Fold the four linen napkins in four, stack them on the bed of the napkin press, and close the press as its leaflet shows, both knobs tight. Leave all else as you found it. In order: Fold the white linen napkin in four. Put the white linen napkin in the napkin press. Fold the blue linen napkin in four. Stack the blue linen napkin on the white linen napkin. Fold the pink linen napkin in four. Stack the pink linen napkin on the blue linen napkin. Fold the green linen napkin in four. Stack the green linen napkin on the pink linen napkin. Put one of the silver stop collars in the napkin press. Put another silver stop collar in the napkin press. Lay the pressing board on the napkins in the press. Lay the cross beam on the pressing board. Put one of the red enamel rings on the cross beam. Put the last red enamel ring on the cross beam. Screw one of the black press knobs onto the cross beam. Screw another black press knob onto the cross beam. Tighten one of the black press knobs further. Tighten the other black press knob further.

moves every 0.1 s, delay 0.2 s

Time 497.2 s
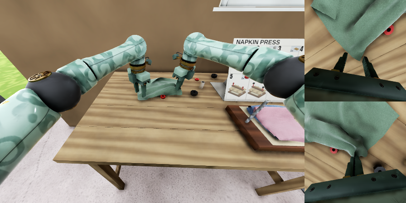C541 R532578367487599506573505569002e577526302 L482580358500600501564500423043e441533298 E497541

L500500496499518500500
L501500496500518500500
L500500496500518500500
L499500496500518500500
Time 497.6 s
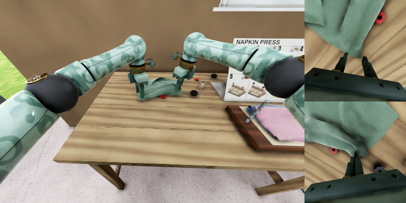C541 R532578367487599506573505569002e576526302 L482580357500600500539500408043e440535298 E497541

L500500497500518500500
L501501497500518500500
L501502497500517500500
L500507498500515500500e496503499
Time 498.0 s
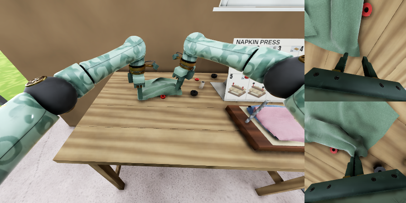C541 R532578367487599506573505569002e577526302 L482580355500600500512500401043e439537298 E497541

L500512498500513500500e496506500
L500512498500510500500e497509500
L500510499500507500500
hold
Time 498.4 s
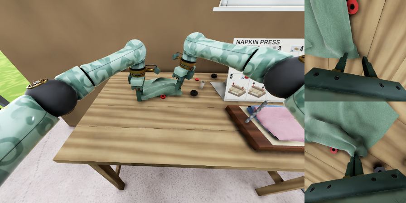C541 R532578367487599506573505569002e577525302 L482584354500600500489500401043e437539298 E497541

L500500499
hold
L500500499
hold
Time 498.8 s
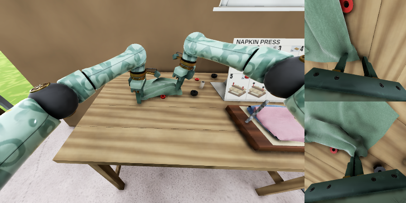C541 R532578367487599506573505569002e577525302 L482586354500600500485500401043e437540298 E497541

L500500499
L500501499
L500502499
L500502500
L500502500
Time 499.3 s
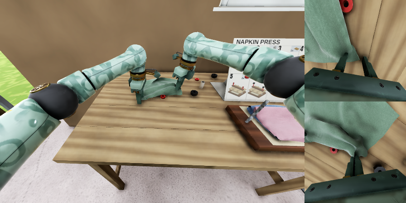C541 R532578367487599506573505569002e577526302 L482587354500600500485500401043e437540298 E497541

L499503499500501500500
L499502499
hold
R500499500
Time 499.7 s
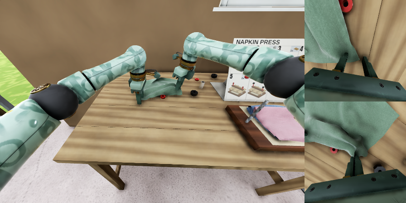C541 R532578367487599506573505569002e577526302 L482587355500600500484500401043e437541298 E497541

hold
hold
hold
L500502499499500500487
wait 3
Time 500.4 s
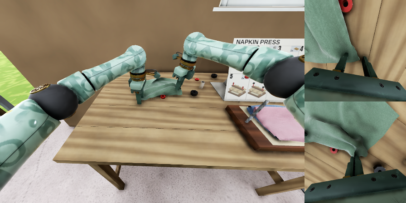C541 R532578367487599506573505569002e576526302 L482587355500600500484500401030e437541298 E497541

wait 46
L500502499500500500490
L500502499500500500490
L499502499499500500490
L499502499499500500497
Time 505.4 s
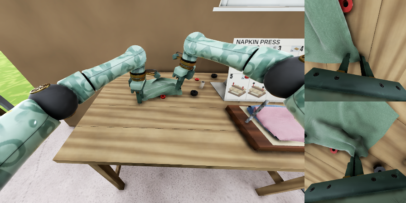C541 R532578367487599506573505569002e576526302 L482587355500600501484501401021e437541298 E497541

hold
hold
L500502499500500500491
L500502499500500500491
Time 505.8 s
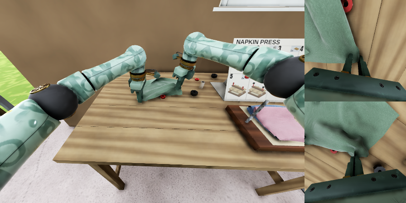C541 R532578367487599506573505569002e576526302 L482587354500600500484500401018e437541298 E497541

L500502499499500500495
hold
hold
hold
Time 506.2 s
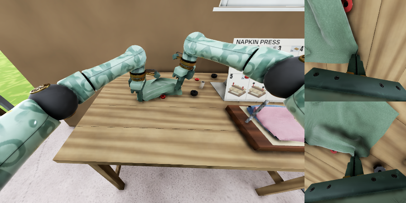C541 R532578367487599506573505569002e576526302 L482587354500600500484500401002e437541298 E497541

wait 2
R500497500501499499500 L499496500502501501500
R500495499502498498500 L499490501503503501500
R500491499504497497500 L499482501505504502500
R500488499505497497500 L500476501507505502500
R500486498505496497500 L499474502507506502500
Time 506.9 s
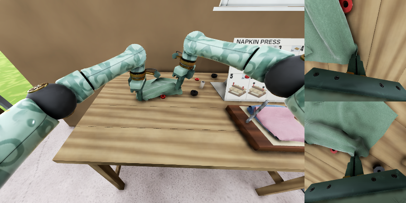C541 R532577367489599507572503570002e577525301 L482585355499600502482502402002e436540298 E497541

R500485498505495496500 L498475502507506502500
R500485499505496496500 L498475502507506502500
R500484499506496497500 L497475502507506502500
R500483498507496497500 L496475503507506502500
